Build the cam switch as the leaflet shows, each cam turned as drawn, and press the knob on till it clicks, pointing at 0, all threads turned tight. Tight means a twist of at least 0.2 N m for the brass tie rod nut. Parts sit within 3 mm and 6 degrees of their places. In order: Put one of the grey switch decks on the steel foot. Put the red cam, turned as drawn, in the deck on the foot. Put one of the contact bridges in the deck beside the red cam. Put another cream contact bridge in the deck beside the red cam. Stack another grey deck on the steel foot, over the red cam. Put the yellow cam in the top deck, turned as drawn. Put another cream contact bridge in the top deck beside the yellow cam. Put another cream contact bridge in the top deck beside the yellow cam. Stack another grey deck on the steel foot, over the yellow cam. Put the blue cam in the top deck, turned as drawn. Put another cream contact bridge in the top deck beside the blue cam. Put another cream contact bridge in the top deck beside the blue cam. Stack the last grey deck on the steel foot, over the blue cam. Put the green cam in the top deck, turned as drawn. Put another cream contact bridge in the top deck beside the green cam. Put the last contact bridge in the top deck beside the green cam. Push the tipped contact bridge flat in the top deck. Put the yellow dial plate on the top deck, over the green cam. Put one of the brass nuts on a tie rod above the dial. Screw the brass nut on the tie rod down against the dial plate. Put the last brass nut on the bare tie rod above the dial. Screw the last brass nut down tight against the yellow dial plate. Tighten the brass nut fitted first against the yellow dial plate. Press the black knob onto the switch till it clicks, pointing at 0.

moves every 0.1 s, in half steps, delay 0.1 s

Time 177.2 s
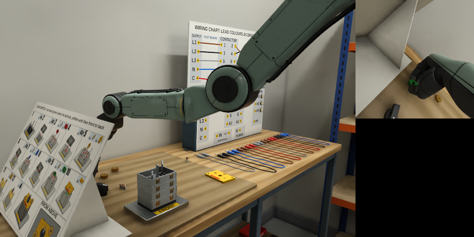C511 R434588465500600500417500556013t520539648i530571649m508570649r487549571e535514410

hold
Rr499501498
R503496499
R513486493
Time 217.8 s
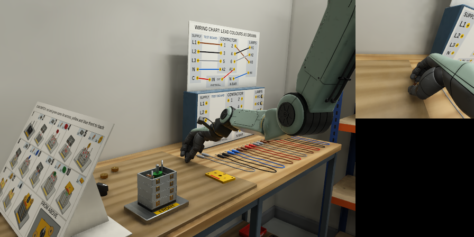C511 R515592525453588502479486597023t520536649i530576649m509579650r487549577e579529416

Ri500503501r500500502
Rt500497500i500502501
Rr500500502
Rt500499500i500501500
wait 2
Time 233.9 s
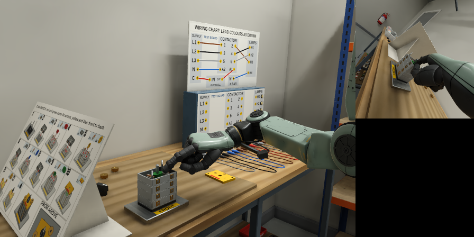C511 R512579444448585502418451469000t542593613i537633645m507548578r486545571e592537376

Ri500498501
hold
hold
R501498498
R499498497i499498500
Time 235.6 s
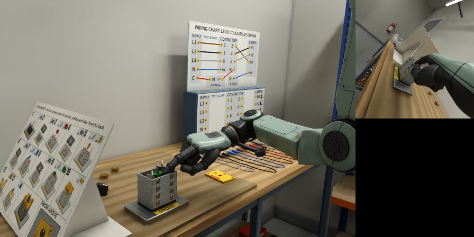C511 R511580442449586494423451458000t542593613i537632645m507548578r486545571e590537382

hold
R500502500
R500504500i501500500
hold
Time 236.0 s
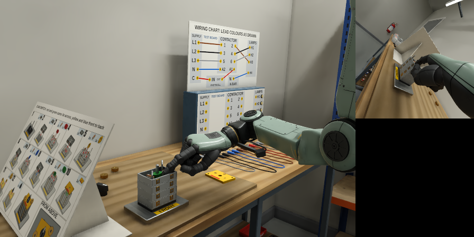C511 R511580442448586494423451458000t542593613i537632645m507548578r486545571e590537382

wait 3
Ri500499500
R502500501
Ri499499501
R501498503
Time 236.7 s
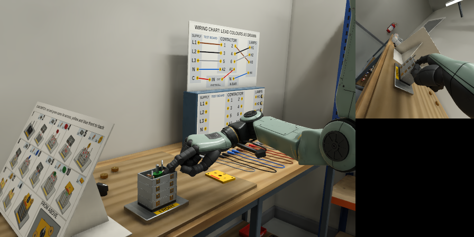C511 R511581442449586494423451458000t542593613i537632645m507548578r486545571e590537382

R501498503
R503498504
R503498504
Ri500499500
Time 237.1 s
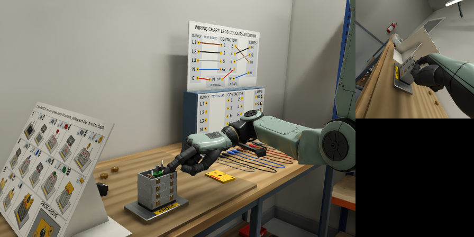C511 R511580443448586494423451458000t542593613i537633645m507548578r486545571e590537382

hold
hold
R498502499i499498500
R497504496
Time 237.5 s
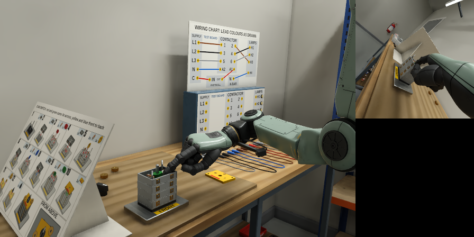C511 R511580443448586494423451458000t542593613i537633645m507548578r486545571e589537383

hold
R499502497
R498502499i500498501
Ri500497501
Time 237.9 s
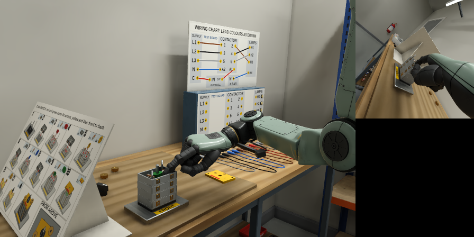C511 R511581442449586494423451458000t542593613i537632645m507548578r486545571e590537382

hold
Ri500498501
Ri500498501
hold
R500500500i500499501
R500498500
R500494500
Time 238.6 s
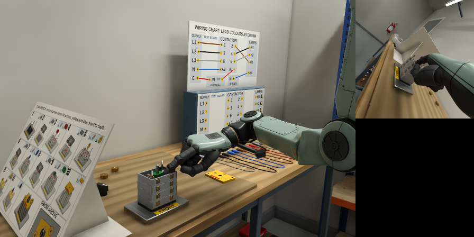C511 R511581442448585494423451458000t542593613i537631645m507548578r486545571e590537382

R500494500
R500496500
Ri500501499
hold
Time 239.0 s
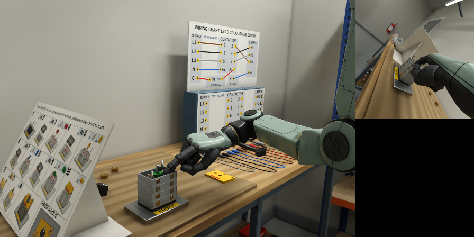C511 R511580443449586494423451458000t542593613i537630646m507548578r486545571e590537382

hold
R499494502
R499490506
R500490513
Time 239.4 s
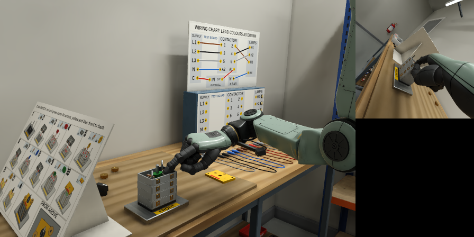C511 R511579443449586494423451458000t542593613i537631645m507548578r486545571e590537382

R502492519
R501496521
R502500519
R501504512
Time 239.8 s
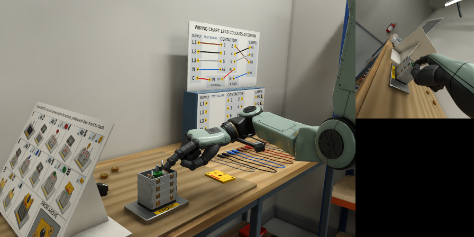C511 R511577446449586494423451458000t542593613i537631645m507548578r486545571e589537385

R499504506
hold
hold
hold
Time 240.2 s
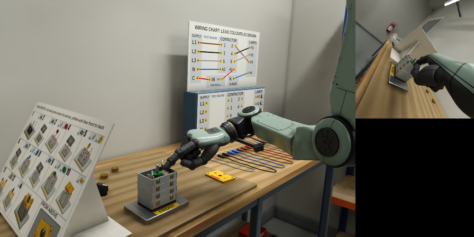C511 R511578448449586494423451458000t542593613i537631645m507548578r486545571e588537387

R500504500
R500506500
hold
R498502499
R496500498
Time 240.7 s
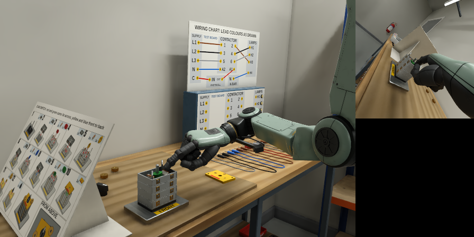C511 R511579448448585494423451458000t542593613i537632645m507548578r486545571e588537387

hold
R499500497
R499500497i500499501
R497500496
